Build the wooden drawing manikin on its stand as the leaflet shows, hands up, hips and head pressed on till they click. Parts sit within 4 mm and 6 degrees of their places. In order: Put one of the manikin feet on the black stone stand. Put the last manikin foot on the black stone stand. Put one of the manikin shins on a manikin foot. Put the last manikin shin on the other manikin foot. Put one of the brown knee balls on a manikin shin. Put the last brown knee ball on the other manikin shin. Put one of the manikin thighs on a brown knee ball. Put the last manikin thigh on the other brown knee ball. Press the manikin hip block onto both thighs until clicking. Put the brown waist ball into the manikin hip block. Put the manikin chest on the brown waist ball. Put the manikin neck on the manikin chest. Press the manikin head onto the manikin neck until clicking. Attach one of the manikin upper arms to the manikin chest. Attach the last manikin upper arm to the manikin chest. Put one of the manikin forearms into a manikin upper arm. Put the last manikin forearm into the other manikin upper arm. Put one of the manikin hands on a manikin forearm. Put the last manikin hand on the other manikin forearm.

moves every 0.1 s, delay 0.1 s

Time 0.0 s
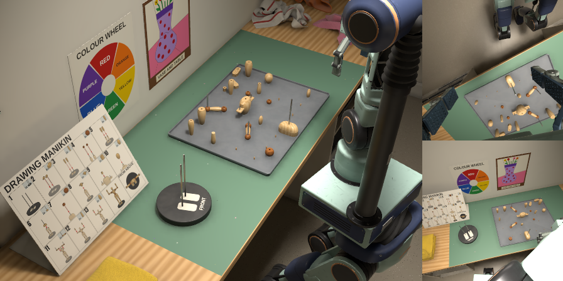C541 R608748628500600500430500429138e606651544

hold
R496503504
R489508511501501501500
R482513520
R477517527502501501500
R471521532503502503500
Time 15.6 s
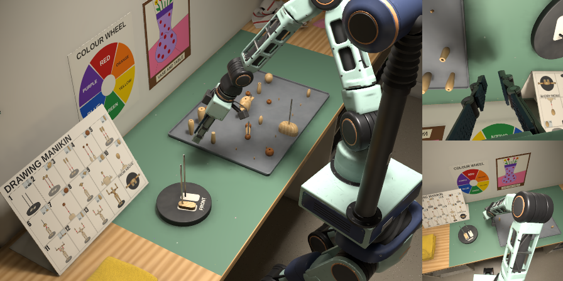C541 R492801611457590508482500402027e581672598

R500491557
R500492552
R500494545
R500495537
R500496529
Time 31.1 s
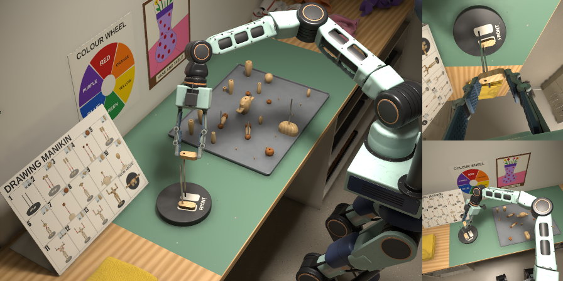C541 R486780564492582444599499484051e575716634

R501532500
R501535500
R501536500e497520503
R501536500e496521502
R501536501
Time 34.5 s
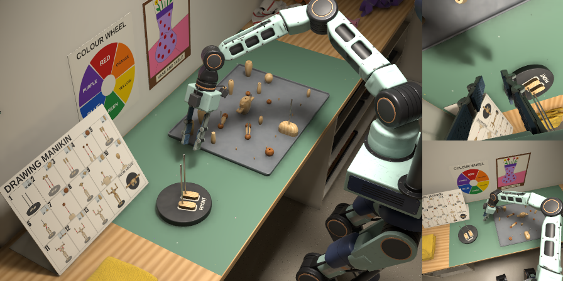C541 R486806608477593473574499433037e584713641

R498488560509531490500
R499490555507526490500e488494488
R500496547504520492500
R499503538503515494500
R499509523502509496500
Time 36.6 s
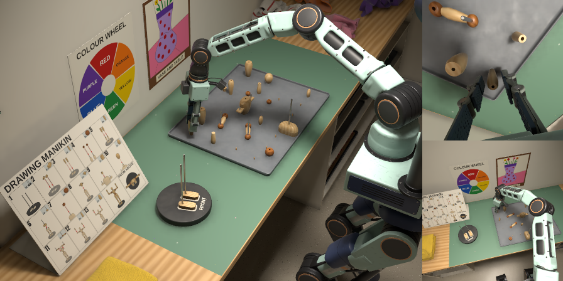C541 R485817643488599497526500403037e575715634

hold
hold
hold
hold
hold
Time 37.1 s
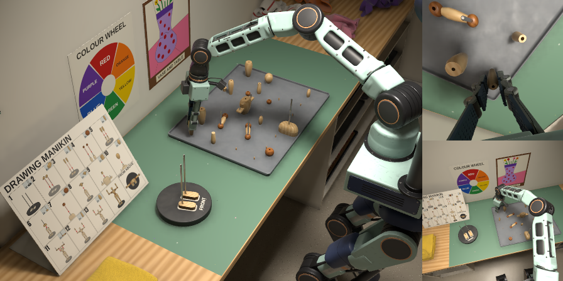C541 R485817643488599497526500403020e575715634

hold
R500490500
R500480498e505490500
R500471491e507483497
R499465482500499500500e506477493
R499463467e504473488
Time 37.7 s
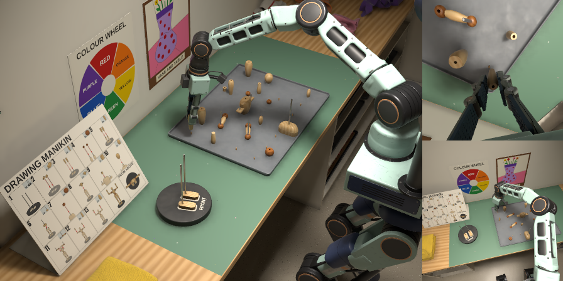C541 R485808640487599497526500403020e576711634

R498464454500499500500e501471484
R497467447500498500500e499472481
R498468446500498499500e498475479
R498468445499498499500e497477478
R498468446499498499500e497480478
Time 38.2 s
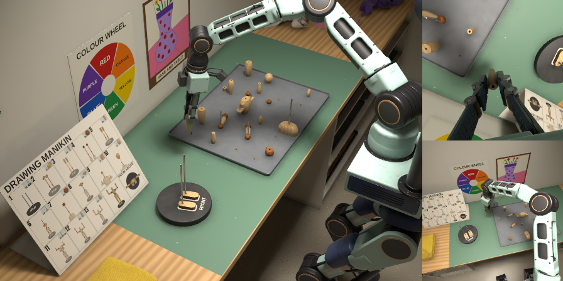C541 R484789614487599498529501404020e578695625

R498468445e496481477
R498469446500498499500e495484477
R498469446
R498470448500498500500
R498472452
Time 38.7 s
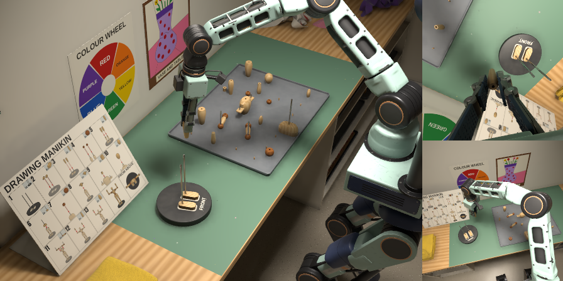C541 R484771584488599497532501405020e575685611

R498476458499499500500
R498485465
R499493472
R499503483500499500500
R500510493e495506501
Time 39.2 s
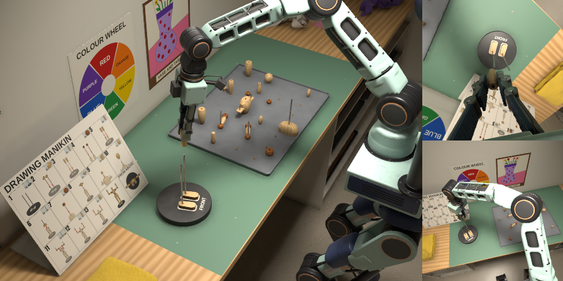C541 R484762564488599496533501406020e573680601

R500509498e497505504
hold
hold
hold
hold
R500502500
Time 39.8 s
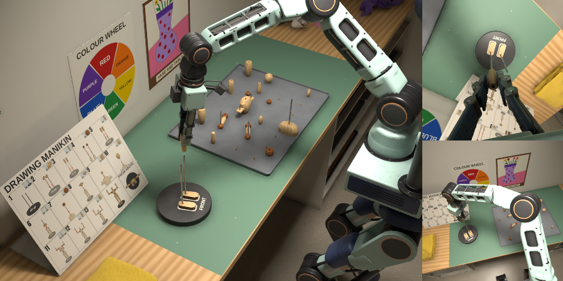C541 R484765563488599496534501406020e572682601

R500505500
R500506500
R500505501
R500505501
R500506500
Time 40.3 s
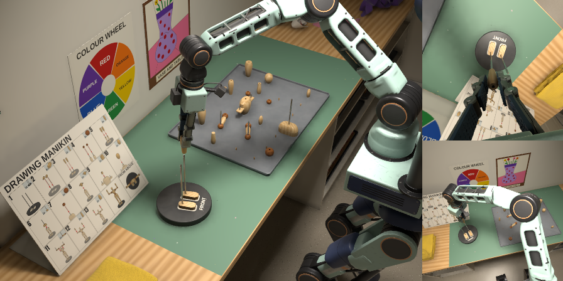C541 R483767563488599496534501406020e571682601

R500506500
R500505500
R500505500
R500505500
hold
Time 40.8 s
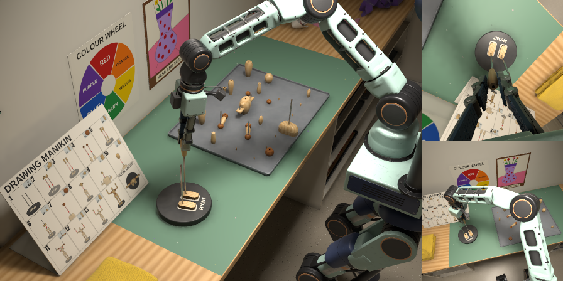C541 R483770563488599496534501406020e571683601

hold
hold
R500509500
R500519500
R500529500
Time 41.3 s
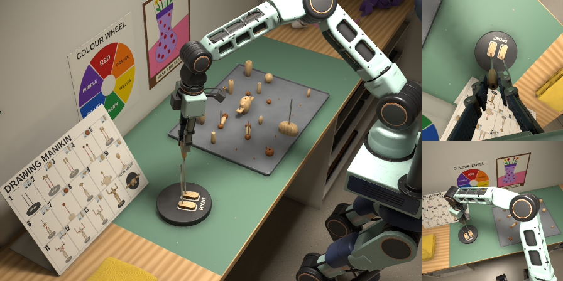C541 R483773563488599496534501406020e570684602

R500535500
R500537500
R501539500e489517505
R501539500
R500537500
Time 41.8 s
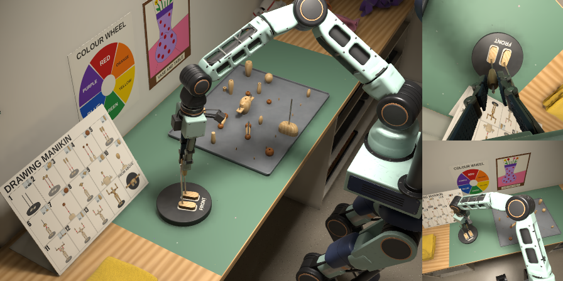C541 R483792563488599497534501406020e565691603

R501533500
R501528500
R500520500500500500500
R500514500
R500507500
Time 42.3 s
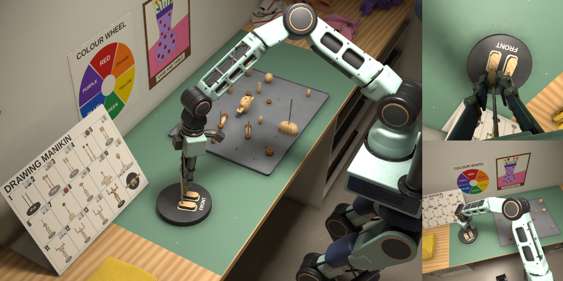C541 R483808563488599496534501406020e560698603

hold
hold
R500500500500500500513
hold
hold
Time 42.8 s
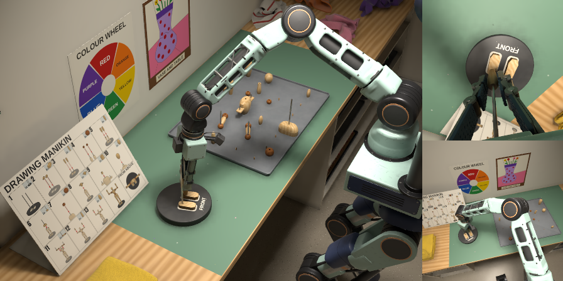C541 R483810563488599496534501406025e560698603

hold
hold
hold
R508492503
R517483507
R523477515500501500500
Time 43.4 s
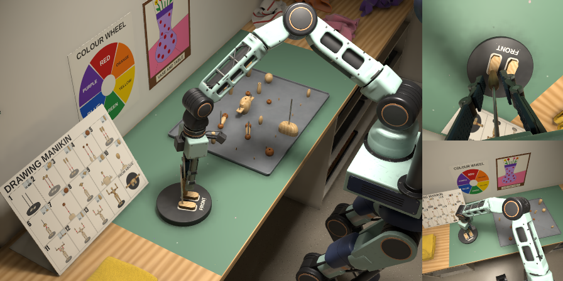C541 R485808564488599496534501406033e561697603

R525477524500503500500e528477517
R522484539500506500500
R519491554500509499500
R516497561499511499500
R514500564500513499504e524497524
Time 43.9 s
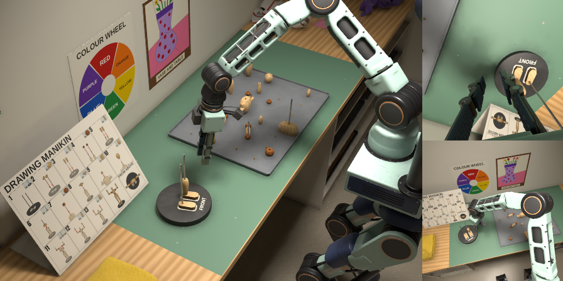C541 R497799585487599498524501403033e576685612

R514500564500515499500
R513500564500516500500
R513500563500517500500
R514500564501518500500e517502516
R514500563501518500500
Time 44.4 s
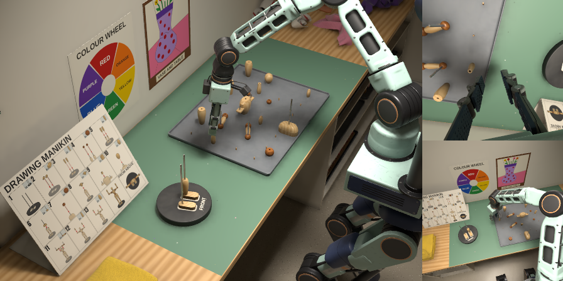C541 R504799620487599501494500400037e588684624

R514500563501518500500
R513500563500518500500
R513500564500518500500
R514500563501517500500e509513515
R514500563501517500500
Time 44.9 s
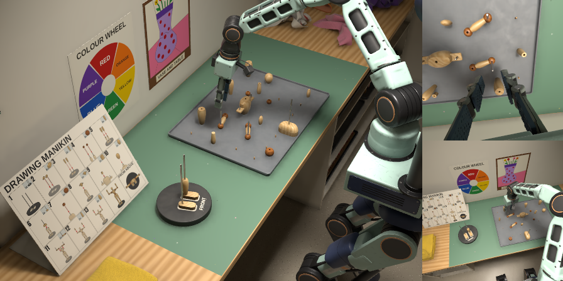C541 R511799655488599505461500408037e594688632

R514500563501516500500
R513500563501515500500
R512500559501513500500
R511501554501511500500
R510505545501509500500e499524512
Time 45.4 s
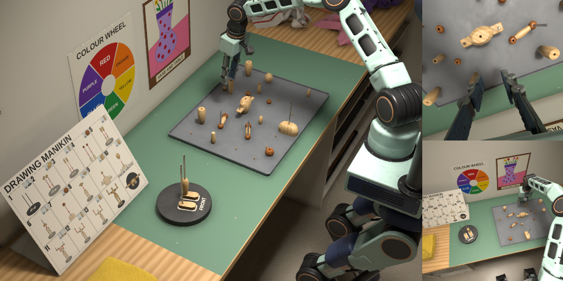C541 R518799689490599508437500423037e596698640

R507509535501506500500
R504513522501504500500
R501515510501503501500
R500510502
hold
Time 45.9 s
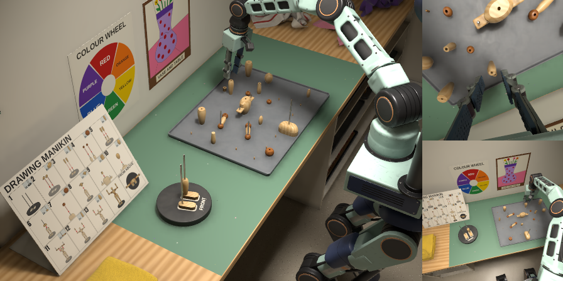C541 R520805702491599509429500429037e594710645

R500500500501500500500
hold
R500501500
R500509500
R500518500
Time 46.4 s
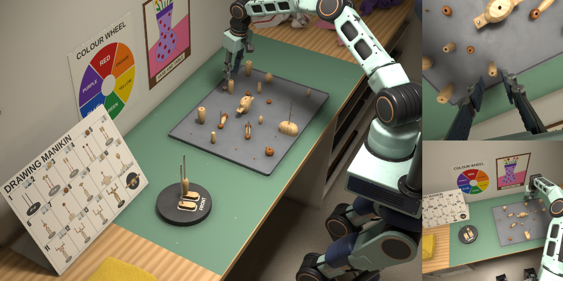C541 R520805702490599510429501429037e594710645

R499523500
R499522500
R500517500
R501512500
R500506500
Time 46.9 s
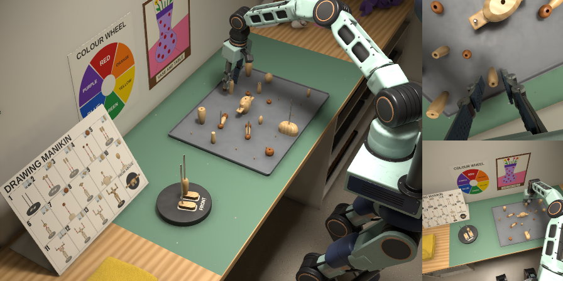C541 R520816702491599510429501429037e593715646

hold
hold
R500500500500500500463
hold
hold
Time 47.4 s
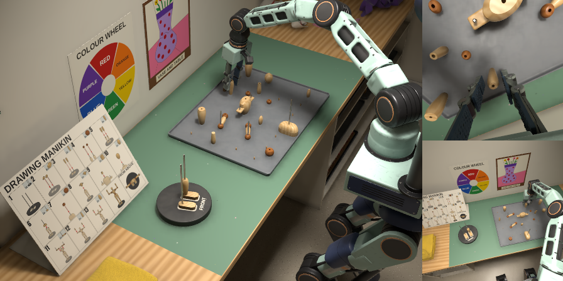C541 R520817703490599510429501429032e593716646

hold
hold
hold
hold
hold
R500490500
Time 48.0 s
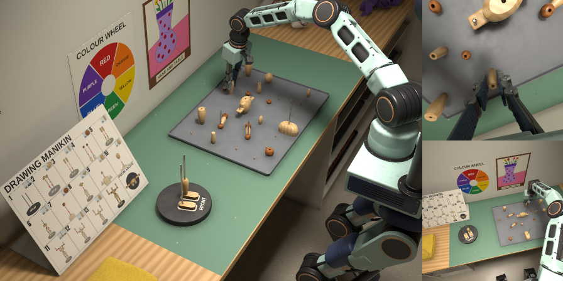C541 R520817702490599510429501429020e592716646

R500480499
R499469493
R496464485500501499500e505476492
R491462471
R487466457499501500500
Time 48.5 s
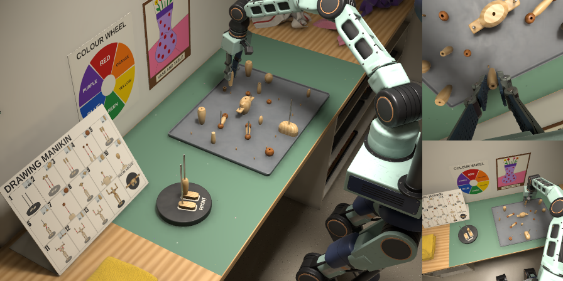C541 R519803698491599511429501430020e594707644

R485474447499502500500
R484480442
R484483440499502499500
R484484441e494476476
R484484441499502500500e494479477
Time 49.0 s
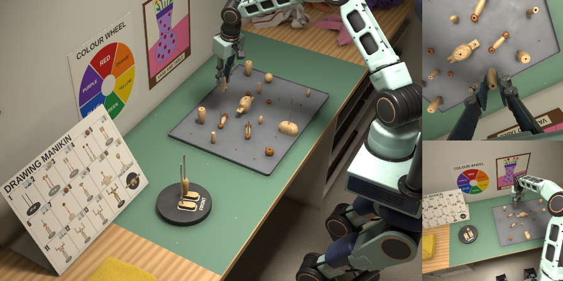C541 R511790667491599511427501432020e593688631

R483484442500502500500e492481476
R483484441500502500500e490484474
R483485441499503499500e490486474
R484485441e489488475
R483484440500502500500e489489475
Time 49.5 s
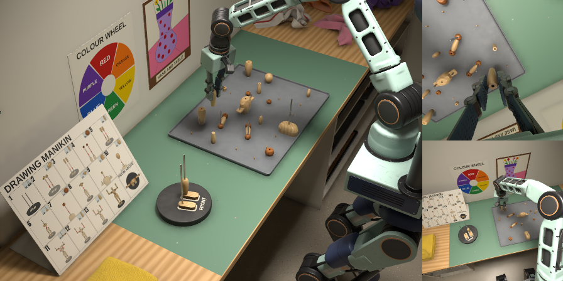C541 R502781635492599512424501436020e589678617

R483484441500502500500
R483484441500502500500
R483484441499502500500
R483484440499503500500
R484484441e485501478
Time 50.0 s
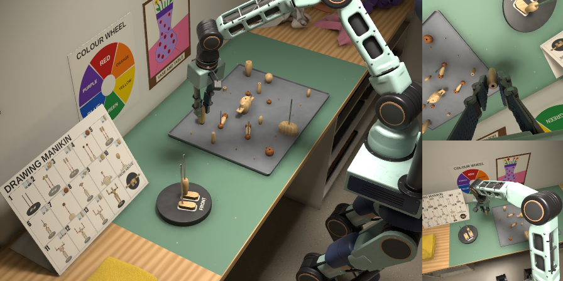C541 R494772602492599512421501439020e583673603

R483484441500502500500e485503478
R484485441e483505476
R484485441500502500500e482507475
R485486447
R486489453
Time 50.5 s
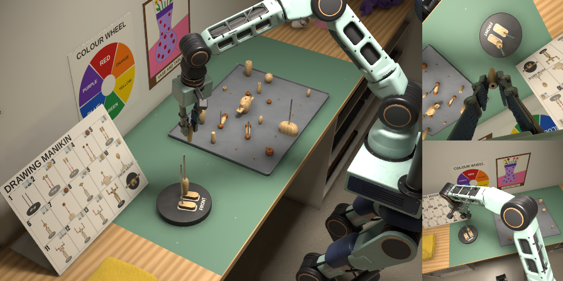C541 R486764569493599513418502442020e573675589

R488495460
R491501468500501501500
R495508481
R498512492
R499509499499500500500
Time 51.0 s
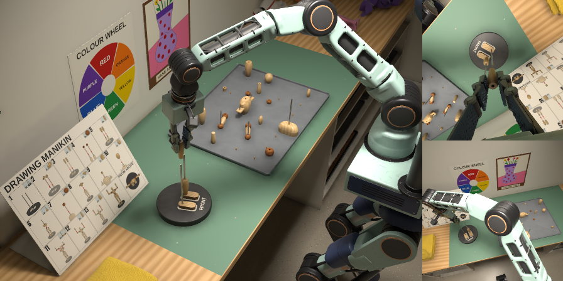C541 R481764552492599514418501443020e566680578

R500503500
hold
hold
hold
R499502500
R499504500
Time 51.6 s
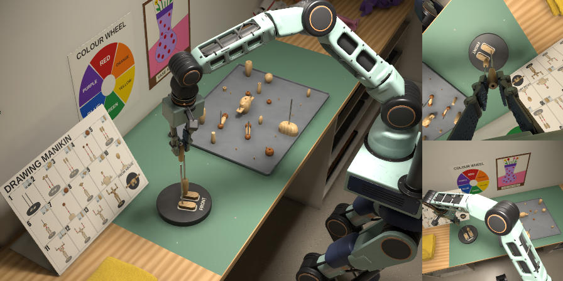C541 R481765552492599513418501443020e566681579

R500506500
R500506500
R500505500
R500505500
R500505500
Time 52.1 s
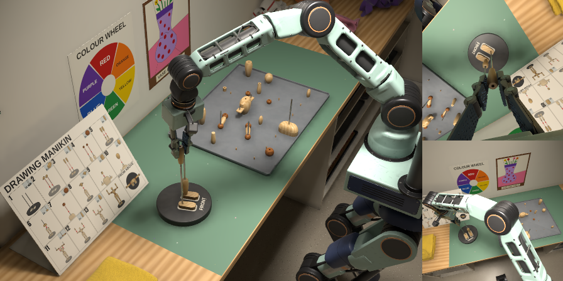C541 R481768552492599513418501443020e565681579

R500505500
R500506500
R500505500
R500503500
hold
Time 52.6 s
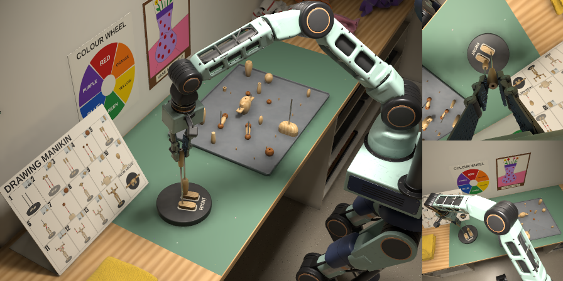C541 R481771552492599513418501443020e564682579

hold
hold
R500509500
R500519500
R500529500e492510504
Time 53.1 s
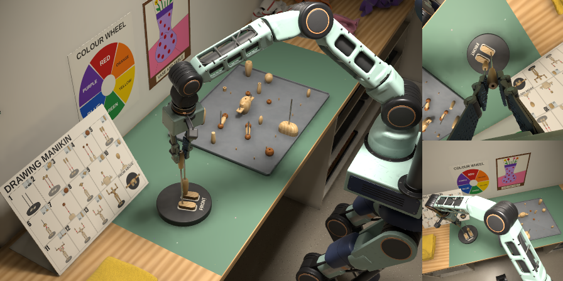C541 R481774552492599513418501443020e564682579

R500534500
R500538500
R500539500
R500538500
R500537500
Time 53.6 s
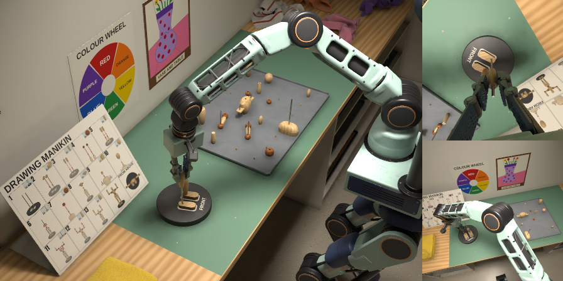C541 R481794552493599513418501443020e559689579

R500533500
R500528500e492513502
R500520500
R500513501
R501507500
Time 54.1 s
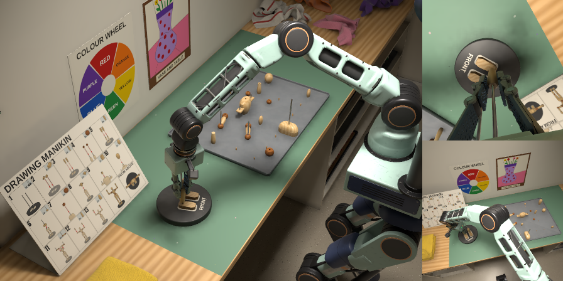C541 R481809552492599513418501443020e554696579

hold
hold
R500500500500500500513
hold
hold
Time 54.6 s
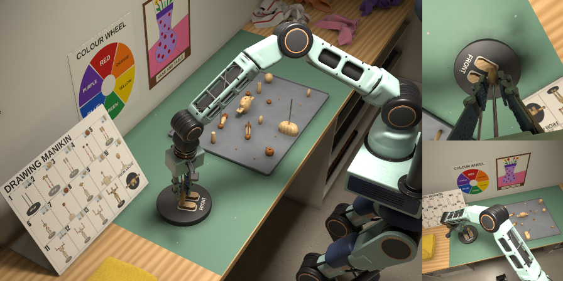C541 R481810552492599513418501443026e554697579

R500500500
hold
hold
R504492494
R509484487
R515476482
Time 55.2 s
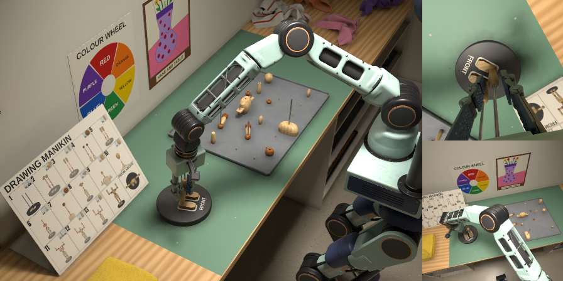C541 R482807551492599513418501443033e554696579

R519472484
R522473498500500499500
R525477514
R527484533499501499500e526476524
R528489546
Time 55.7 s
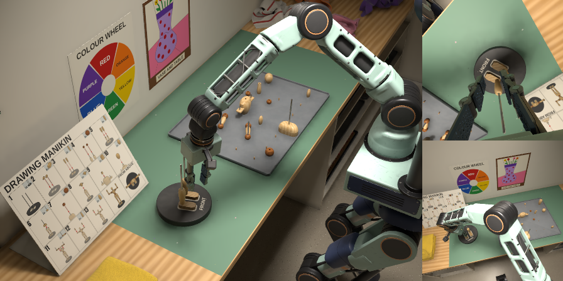C541 R494794550492599513418501443033e564683579

R527493554
R526495555499501498503
R526496556498501498503
R526496557e527489527
R525496556499501498500
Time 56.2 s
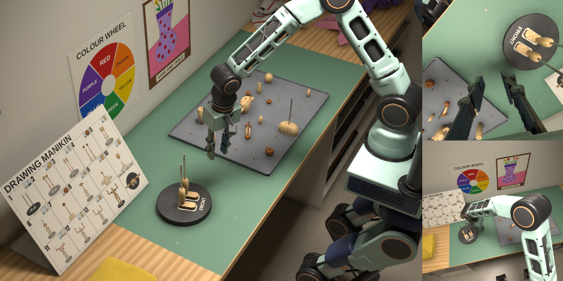C541 R508791581493599510417500444036e580671593

R525496555499501498500
R525496555499501499500
R526496556499501499500
R526496557499501498500e524499520
R525496556499501498500e523501521
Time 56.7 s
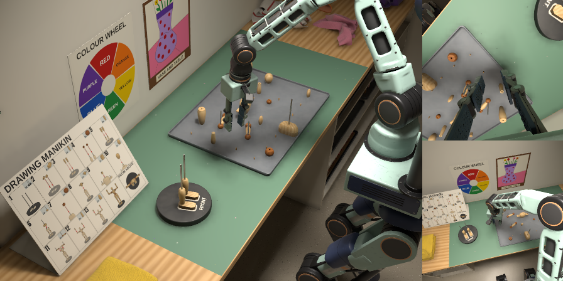C541 R522789611495600508416500445036e595667605

R526496556499502499500
R526496556499502499500
R526496556499501499500
R525496556499501498500
R525497555499501499500e516509521
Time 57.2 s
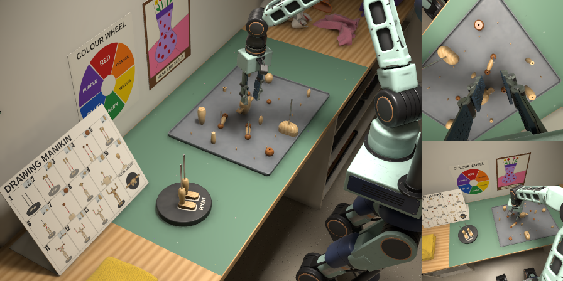C541 R536786643498600505415501447036e606668615

R525498555499501499500e516511523
R526502556499501499500e513514523
R525509555499501499500e510518525
R523520551e507523527
R521529546500501499500e504526527
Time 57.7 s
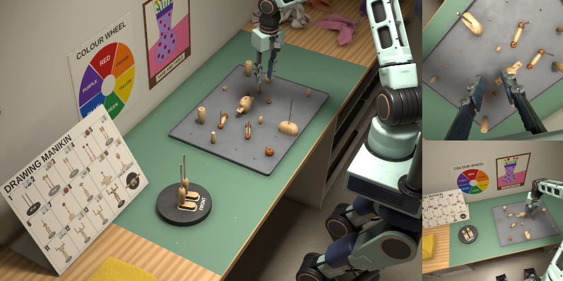C541 R549788673499600501414500449036e614675628

R516537535
R511541525500501500500
R506539514
R503535507
R500527501
